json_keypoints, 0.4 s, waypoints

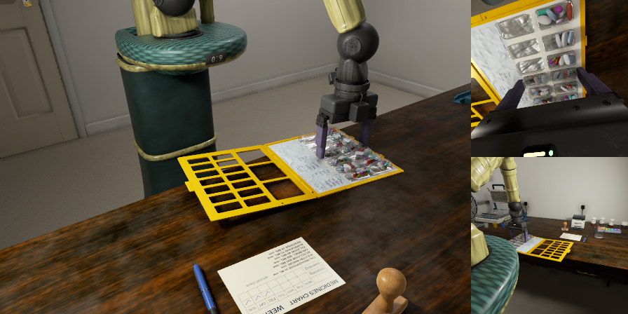R 550 154 19, 0 -4 -100, 16 99 -4, 103. Camera 1032 -390 403, -76 43 -50, 52 86 -5
{"arm": {"points": [550.1, 158.9, 138.9, 540.5, 93.1, 21.6, 559.8, 214.6, 16.4]}}

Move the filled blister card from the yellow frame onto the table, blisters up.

{"arm": {"points": [549.9, 158.9, 150.9, 540.7, 94.2, 33.5, 559.7, 213.6, 28.5]}}
